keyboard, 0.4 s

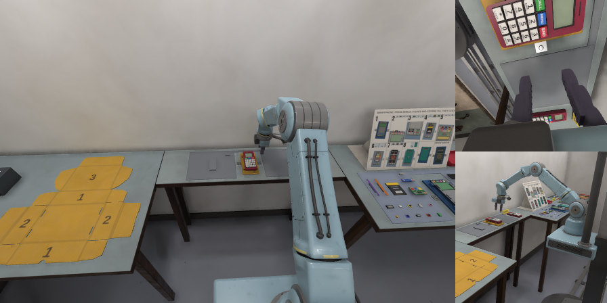R 164 627 677, 0 100 2, -5 -2 100, 36. Camera 1536, 0 68 73, 100 0 0

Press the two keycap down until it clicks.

esc
